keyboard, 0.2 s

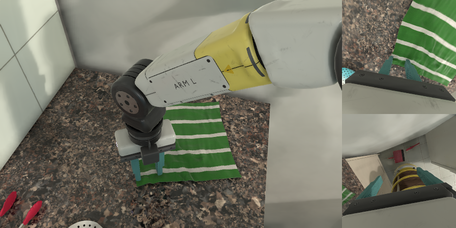R 573 414 351, 0 100 0, 93 0 -37, 110. L -47 595 341, -1 100 0, 95 1 30, 39. Camera 1537, 1 76 65, 100 -1 0

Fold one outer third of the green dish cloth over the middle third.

L> a5 r9 e6 x10
